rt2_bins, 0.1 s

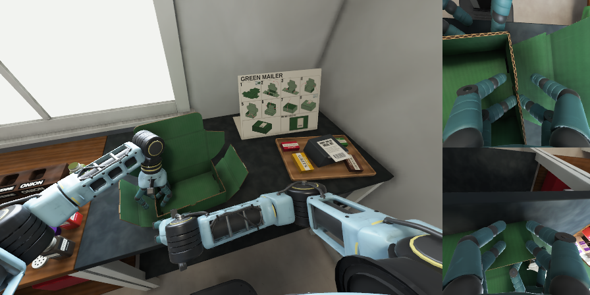R 350 79 51, 47 25 -84, -13 97 21, 30, tips 19 -23 131, 19 23 131, -19 24 131, -19 -26 131. L 449 128 52, -28 17 -94, 3 99 16, 36, tips 19 29 131, 19 -23 131, -19 -5 124, -19 8 127. Base. Head -15 47. Camera 130 -21 612, 66 -18 -73, -26 -97 0

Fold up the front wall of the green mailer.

0 128 128 128 128 128 128 186 128 128 128 128 128 128 128 128 128 128 128 128 128 128 128 128 128 128 173 128 128 128 128 128 128 128 128 128 128 128 128 128 128 128 128 128
